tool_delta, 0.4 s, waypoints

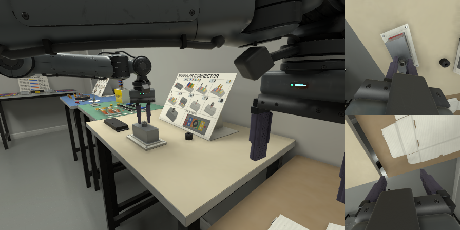R 160 126 204, 0 100 0, 50 0 -86, 94. L -118 190 671, 0 100 0, 99 0 14, 26. Base. Camera 280, 0 25 97, 100 2 0

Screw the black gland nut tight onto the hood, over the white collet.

L499520482500500500522 B500500500
